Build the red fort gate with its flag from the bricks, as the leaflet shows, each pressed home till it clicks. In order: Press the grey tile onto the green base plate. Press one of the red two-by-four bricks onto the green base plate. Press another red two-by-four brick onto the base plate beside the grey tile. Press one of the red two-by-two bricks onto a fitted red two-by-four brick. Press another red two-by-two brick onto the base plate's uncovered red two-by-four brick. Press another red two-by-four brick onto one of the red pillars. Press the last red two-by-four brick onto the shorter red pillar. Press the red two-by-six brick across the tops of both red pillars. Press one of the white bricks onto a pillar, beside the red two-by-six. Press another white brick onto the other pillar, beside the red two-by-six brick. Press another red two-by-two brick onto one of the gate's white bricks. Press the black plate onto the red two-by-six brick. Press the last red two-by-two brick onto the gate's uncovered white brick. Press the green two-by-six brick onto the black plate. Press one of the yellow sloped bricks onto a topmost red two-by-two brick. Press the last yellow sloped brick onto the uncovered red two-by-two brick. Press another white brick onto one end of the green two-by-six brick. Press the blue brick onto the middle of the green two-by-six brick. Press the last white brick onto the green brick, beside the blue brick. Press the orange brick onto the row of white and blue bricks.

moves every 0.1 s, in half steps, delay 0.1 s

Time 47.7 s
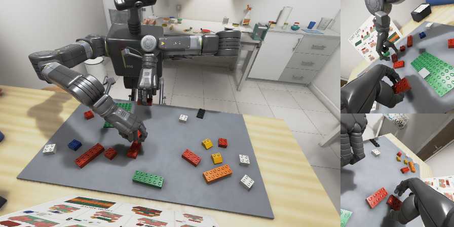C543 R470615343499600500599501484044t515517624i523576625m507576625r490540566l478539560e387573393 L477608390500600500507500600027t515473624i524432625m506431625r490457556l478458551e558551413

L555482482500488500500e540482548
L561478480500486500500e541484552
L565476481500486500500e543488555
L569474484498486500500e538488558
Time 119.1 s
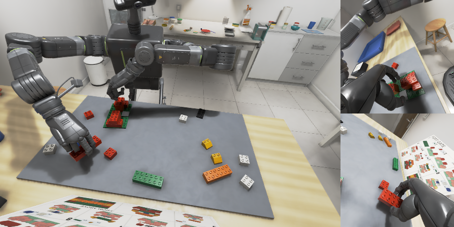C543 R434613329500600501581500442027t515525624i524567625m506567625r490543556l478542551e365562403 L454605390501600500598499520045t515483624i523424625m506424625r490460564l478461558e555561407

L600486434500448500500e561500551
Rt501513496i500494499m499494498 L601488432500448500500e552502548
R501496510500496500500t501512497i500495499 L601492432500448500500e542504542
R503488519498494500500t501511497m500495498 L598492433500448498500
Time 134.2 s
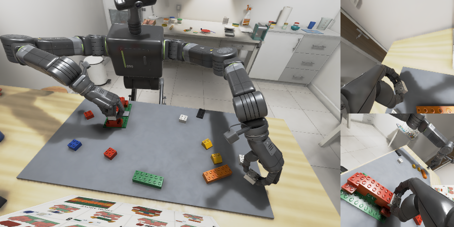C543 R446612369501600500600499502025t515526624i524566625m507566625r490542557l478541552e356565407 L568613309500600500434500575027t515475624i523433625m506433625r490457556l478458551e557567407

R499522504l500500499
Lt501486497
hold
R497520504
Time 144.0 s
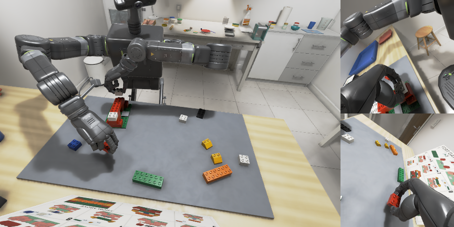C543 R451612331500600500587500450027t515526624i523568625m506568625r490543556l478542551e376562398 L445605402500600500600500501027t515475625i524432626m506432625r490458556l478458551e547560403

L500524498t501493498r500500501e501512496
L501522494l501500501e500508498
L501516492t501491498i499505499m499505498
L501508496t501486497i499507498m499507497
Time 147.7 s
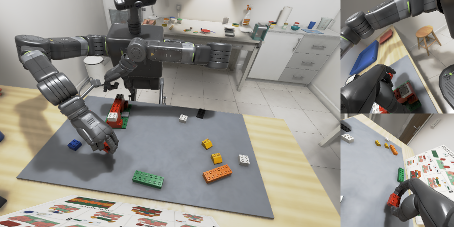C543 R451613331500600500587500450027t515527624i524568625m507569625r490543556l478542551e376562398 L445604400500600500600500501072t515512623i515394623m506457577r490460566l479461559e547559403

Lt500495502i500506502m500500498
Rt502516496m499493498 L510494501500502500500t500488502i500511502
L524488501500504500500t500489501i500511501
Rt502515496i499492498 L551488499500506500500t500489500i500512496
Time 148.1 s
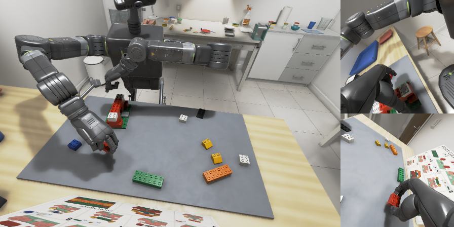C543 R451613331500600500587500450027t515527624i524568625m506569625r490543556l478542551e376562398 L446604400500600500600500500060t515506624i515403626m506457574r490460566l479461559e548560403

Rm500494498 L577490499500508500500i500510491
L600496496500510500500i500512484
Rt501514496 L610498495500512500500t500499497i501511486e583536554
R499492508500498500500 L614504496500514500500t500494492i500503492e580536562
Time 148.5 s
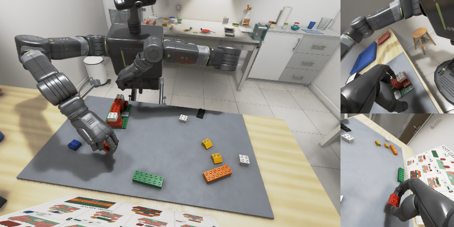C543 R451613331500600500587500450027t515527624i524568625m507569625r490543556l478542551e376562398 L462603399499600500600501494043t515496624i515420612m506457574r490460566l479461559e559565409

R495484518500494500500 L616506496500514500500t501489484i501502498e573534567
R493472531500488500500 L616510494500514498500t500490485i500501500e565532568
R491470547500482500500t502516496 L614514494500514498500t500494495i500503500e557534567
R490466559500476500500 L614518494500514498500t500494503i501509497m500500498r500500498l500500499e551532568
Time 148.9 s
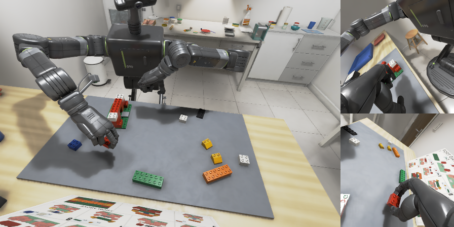C543 R450609335500600500590500456027t515526624i524568625m507569625r490543556l478542551e374561399 L486605397499600500599501484029t516484609i516424608m506457574r490460566l479461559e576572423

R487466565500472500500 L614522494500514498500t500499499i500500499m500499500r499500500l500500501e543524567
R486468569500470500500 L616524494500514498500t500500495m500500501r500500501
R486474571500472500500 L614526496500512498500i499496501m500500501r500500501
R486484571500472500500e469496516 L614530494500512498500t500500498i500499501
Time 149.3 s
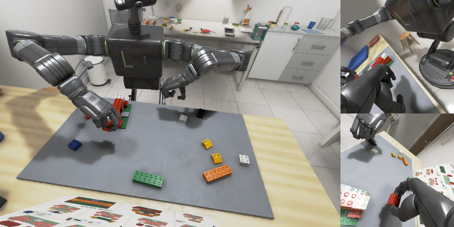C543 R448603348500600499596500473027t515527624i524568625m507569625r490543556l478542551e367559403 L510609395499600500597501475026t516482608i516425607m506456574r490460566l478461560e585577437

R486492569502472500500 L614532494500514498500
R487500565502472500500 L608534495500514498500
R489508561502474500500 L600534494500512498500
R491512549500480500500 L577536495500508498500
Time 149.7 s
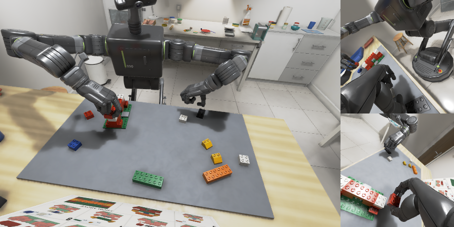C543 R446602361500600500600500493027t515527624i524568625m507569625r490543556l478542551e361559406 L532616394499600500594501466026t516482607i516425608m506457574r490460566l478461560e590581448

R491510535500486500500 L553536497500506498500
R493508519 L528526500
R497502508
L500500502
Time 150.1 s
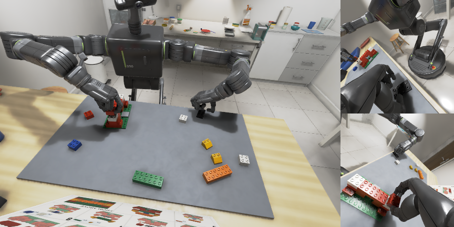C543 R445604367500600499600500501027t515527624i524568625m507569625r490543556l478542551e357562407 L542623393499600500593501463026t516482607i516425608m506457574r490460566l478461560e591583451

hold
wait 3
R497500504 L496496501
hold
L496496501
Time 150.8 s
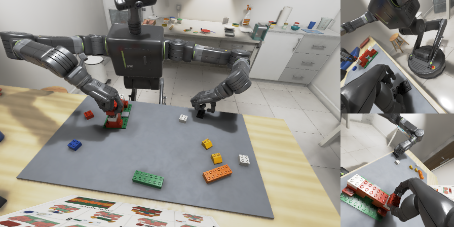C543 R445605367500600500600500501027t515527624i524568625m507569625r490543556l478542551e357562407 L542623393500600500593500463026t516482607i516425608m506457574r490460566l478461560e591583451

hold
hold
R500502500500502500500 L498508500
R500508500500504500500 L500518500
R500510500 L500528500
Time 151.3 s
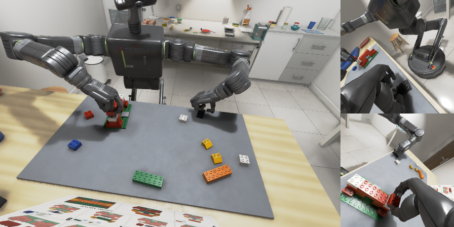C543 R446605367500600500600500500027t515527624i524568625m507569625r490543556l478542551e357562407 L542624393500600500593500463026t516482607i516425608m506457574r490460566l478461560e591583451

R498508502t502519495i498489498m499491497r499500501 L500528502
R498508502t504532488i498483495m499485494r500499501l501500501e500500500 L498522502
R498512502t505541481i497477492m499480491 L498514502
R498516502t506541480
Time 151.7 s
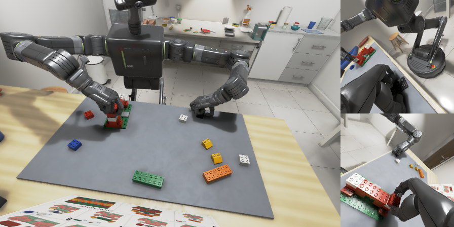C543 R446607367500600500600500499025t515527624i524568625m506568625r490543556l478542551e357563407 L542629393500600500593501463026t516482607i516425608m506457574r490460566l478461560e591584451

R498520502t506542480i497477492m499479491r500501499
R498524502
R498522502l500500499
R498522502 Li499499501
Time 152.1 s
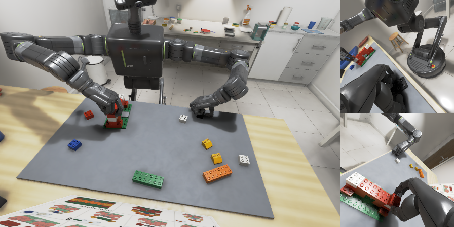C543 R446608367500600499600500499025t515527624i523567625m506568625r490543556l479542551e357563407 L542629393499600500593500463026t516482607i517425607m506457574r490460566l478461560e591584451

hold
Lt501500500
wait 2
Lt501495500i501504501
L500498502
Lt500496500i500505500
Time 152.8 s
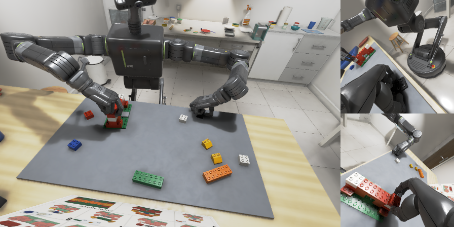C543 R446608367500600499600500499025t515527624i523567625m506568625r490543556l478542551e357563407 L542629393499600500593501463023t517479606i517427608m506457574r490460566l478461560e591584451

L500498500498500498500i500505500
Li501505500
Lt500498500i500505500
Lt500501500i500501500
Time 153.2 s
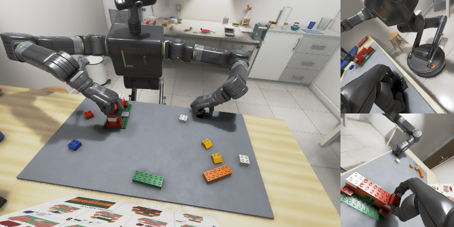C543 R446608367500600499600500499025t515527624i523567625m506568625r490543556l478542551e357563407 L542629393500600499593500463017t517477607i517433608m506457574r490460566l478461560e591584451

Lt500498499i500501499m500500499r500500499l501500499
Lt501496498i501504498m500500497r500500497l501500497
Lt501494498i501505498
Lm500500497r500500497l501500497
Lt500494499i501507498m500500497r500500497l501499497
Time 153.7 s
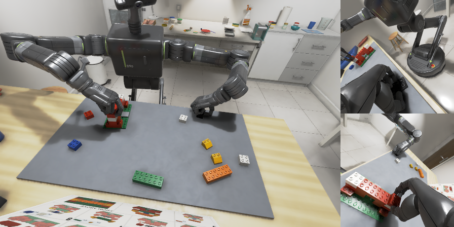C543 R446608367500600499600500499025t515527624i523567625m506567625r490543556l478542551e357563407 L542629393500600499593500463016t517475606i517433607m506457572r490460564l479461557e591584451

Lm500500497r500500497
Lt500495498m500500497r500500497l500500498
Lm500500497r500499497l500500498
R498518502t502523493i499489497m500489497 L498496500
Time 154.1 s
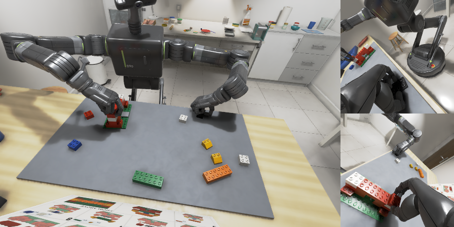C543 R446608367500600499600500499025t515527624i523567625m506567625r490543556l478542551e357563407 L542629393500600499593500463015t517475607i517433608m506456568r490460560l479460554e591584451

R498510502t500501500i500499500m500499500 L498488500m500500497r500499498l500499498
R498504502t500499500i500501500m500501500 L498482500
R498500502t500499500i500502500m500502500 L498478500m500499498r500499498
R497496504t500499500i500502500m500502500 L498474502
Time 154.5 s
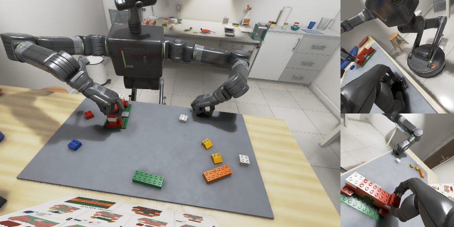C543 R446608367500600500600500499029t515525624i524568625m506569625r490543556l478542551e357563407 L542627393500600500593500463015t517475607i517433608m506456564r490459557l479459552e591584451

R497494504t500498500i500502500m500502500 L498470502m500499499r499499499l500499499
R497490504t500491500i500508500m500508500r500498504l500499503 L492464503
R498482502t500493500i500507500r500499503 L478458501500498500500e497486490
R498472502i500504500m500504500r500498507l501498506e504484503 L454456497500496500500
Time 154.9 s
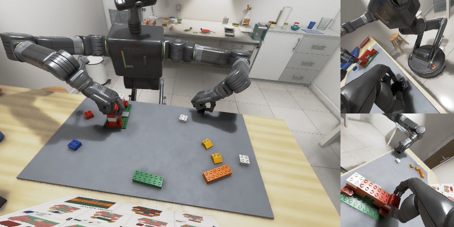C543 R446607367499600500600501499040t515519625i524574626m507575625r490542558l478541552e357563407 L541621393500600499593500463016t517475607i517433608m506455563r490458556l478458551e591583451

R498466502t500499500r500499504l500499504e506480503 L428458494500492500500
R492464503500504500500m500499500r499500504l500500503 L404460490502490500500
R479464505500510500500r500500502l500500502 L390462490500488500500
R454472510500522500500r500500502 L384466490500486500500
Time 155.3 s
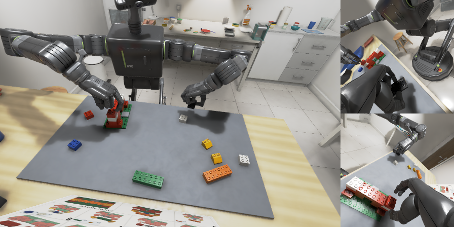C543 R445600367499600500600501497045t515517624i524577626m507577625r490541563l478540557e357559408 L526613391500600500595500468016t517475607i517433608m506455563r490458556l478458551e589580445

R427480514500534498500 L382470489500486500500
R407490517500546498500r500499501l501500501e421492572 L380472489500486502500e463480432
R392502519500552500500r500499501e415498583 L380476489500486502500e456476429
R388512520500556500500e419510589 L382480489500486502500e453474433
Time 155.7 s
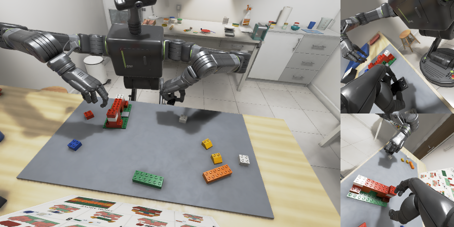C543 R430597370500600500596500472045t515517624i524576626m507576625r490540565l479540559e346558418 L503607389500600500597500478016t517475607i517433608m506455563r490458556l478458551e582577432

R386524522500556500500r500500501l500499501e422526592 L382484489500486500500
R390534521500554500500e433536587 L385488488498486500500
R398538518500550500500e444538583 L383492487498486502500
R417538514500542500500 L385498488500486502500
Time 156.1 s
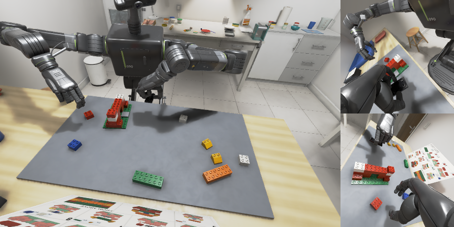C543 R407603374501600500579499438045t515517624i524576626m507576625r490540566l479539560e330562437 L479604387501600500599499487016t517475607i517433608m506455563r490458556l478458551e571571418

R444532512500530500500 L387502488500486502500
R469524508502518502500 L391508488498488500500
L400512490498488502500e422482454
R500500502 L420518493500490502500e436486467
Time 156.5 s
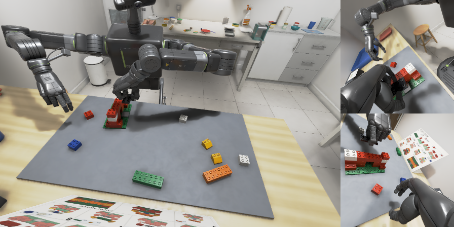C543 R397609376501600500565500424045t515517624i524576626m507576625r490540566l479539560e324568448 L456605385501600500600499496016t517475607i517433608m506455563r490458556l478458551e555567405

L444522494500492502500
L468518497
R502498502 L490510501
L500502502
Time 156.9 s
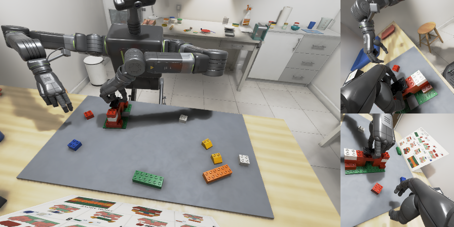C543 R397609376500600500565500424045t515517624i524576626m507576625r490540566l479539560e324568447 L445609384500600500600500500016t517475607i517433608m506455563r490458556l478458551e545566400

hold
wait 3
R504498501 L506498501
hold
hold
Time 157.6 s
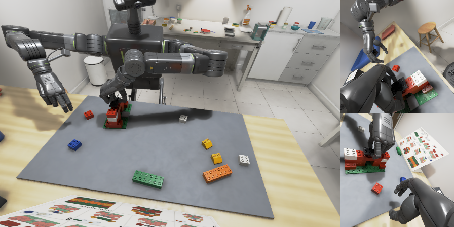C543 R397609376500600500565500424045t515517624i524576626m507576625r490540566l479539560e324568447 L445610384500600500600500500016t517475607i517433608m506455563r490458556l478458551e545566400

R504498503
L502500502
hold
L502502502500498500500t498495498i501508497r500499499
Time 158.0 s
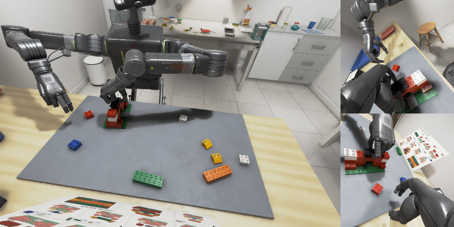C543 R397609376500600500565500424045t515517624i524576626m507576625r490540566l479539560e324568447 L445610384500600500600500500016t517475607i517433608m506455563r490458556l478458551e545566400

L501506504500494500500
L501508504500494500500
L502508502
hold
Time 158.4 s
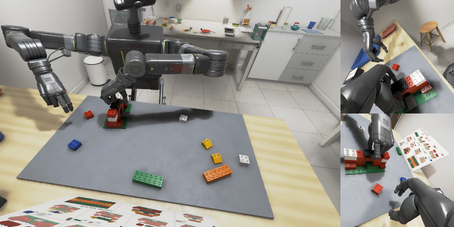C543 R397609376500600500565500424045t515517624i524576626m507576625r490540566l479539560e324568447 L445611384500600500600500503016t516475607i517433608m506455563r490457556l478458551e545566400

L502502502
L501500504
L499500504
L500500500
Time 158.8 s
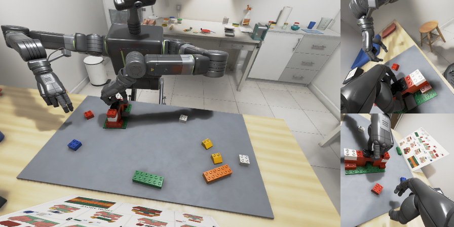C543 R397609376500600500565500424045t515517624i524576626m507576625r490540566l479539560e324568447 L445612384500600500600500503016t516475607i517433608m506455563r490457556l478458551e545567400

hold
L504500501
hold
L506502503t501495498
L504504503
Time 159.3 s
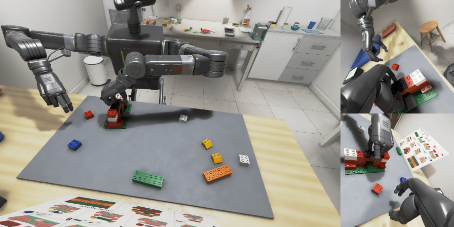C543 R397609376500600500565500424045t515517624i524576626m507576625r490540566l479539560e324568447 L445612384500600500600500503016t516475607i517433608m506455563r490457556l478458551e545567400

L502506502
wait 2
L502500502
L502496502
L501496504
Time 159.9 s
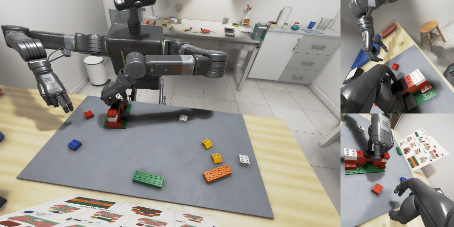C543 R397609376500600500565500424045t515517624i524576626m507576625r490540566l479539560e324568447 L445612384500600500600500503016t516475607i517433608m506455563r490457556l478458551e545567400

hold
L499498504
hold
L499500504
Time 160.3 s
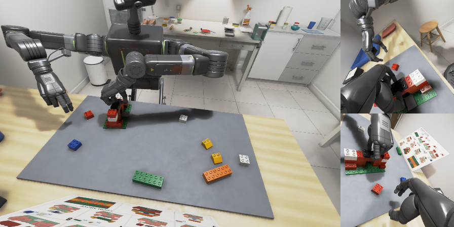C543 R397609376500600500565500424045t515517624i524576626m507576625r490540566l479539560e324568447 L445612384500600500600500503016t517475607i517433608m506455563r490457556l478458551e545567400

L501500504
L502502502
L502504502
hold
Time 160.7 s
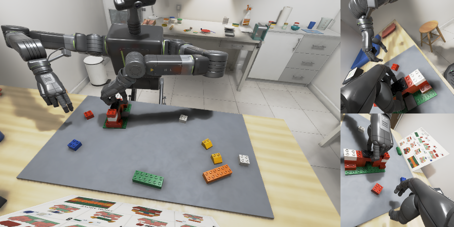C543 R397609376500600500565500424045t515517624i524576626m507576625r490540566l479539560e324568447 L445612384500600500600500503016t517475607i517433608m506455563r490457556l478458551e545567400

L502504502
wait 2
L502502502t500497499i501504498
L502500502t500500501i500501500
L502498502t500501500i500499500
Lt500502500i500498500
L502492502t500503500i500497500
L504486503t499503500i499497500
L502480500t499503500i499496500m500501504r500501504l500501503
